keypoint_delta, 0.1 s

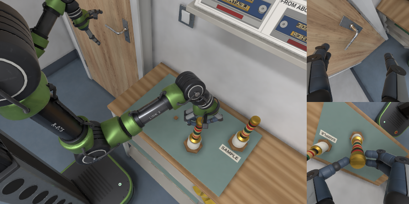R 169 739 392, -2 100 -1, -100 -2 9, 32, tips 0 -26 127, 12 23 130, -12 23 130. L -283 658 883, 37 76 54, -3 59 -81, 126, tips 0 75 145, 12 -74 147, -12 -74 147. Base. Camera 1775, -2 83 56, 100 2 0

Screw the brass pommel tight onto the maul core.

R499499499501499516511501490t500500502i500498500m500498500 L500500500 B500500500
